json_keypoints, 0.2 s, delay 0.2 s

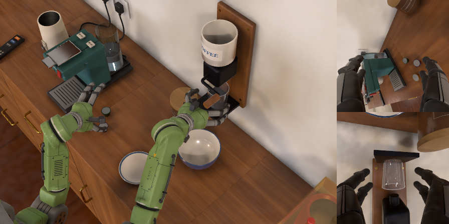R 831 136 212, 89 22 -41, -24 97 0, 99, tips 18 -59 147, 18 57 146, -18 58 147, -18 -57 146. L 563 389 195, 73 36 -58, -42 -42 -80, 126, tips 18 74 147, 18 -74 147, -18 -74 147, -18 74 147. Camera 156 -525 1451, 36 47 -80, 75 -66 -5
{"right": {"points": [724.3, 109.7, 261.2, 845.0, 77.9, 212.6, 816.4, 193.8, 212.1], "thumb": [18.1, -58.8, 146.7], "index": [18.4, 56.6, 146.2], "middle": [-18.4, 58.0, 146.7], "ring": [-18.4, -56.7, 146.2]}, "left": {"points": [475.2, 345.2, 264.1, 532.3, 358.1, 136.4, 593.9, 419.6, 253.7], "thumb": [18.4, 74.0, 146.6], "index": [18.4, -74.1, 146.5], "middle": [-18.4, -74.1, 146.5], "ring": [-18.4, 74.1, 146.5]}}

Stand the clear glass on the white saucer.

{"right": {"points": [763.5, 120.1, 260.5, 882.7, 95.2, 212.0, 857.1, 197.8, 211.6], "thumb": [18.1, -53.8, 146.7], "index": [18.4, 46.7, 147.1], "middle": [-18.4, 49.8, 146.6], "ring": [-18.4, -46.8, 147.1]}, "left": {"points": [474.9, 344.9, 264.3, 532.0, 357.8, 136.6, 593.6, 419.3, 254.0]}}
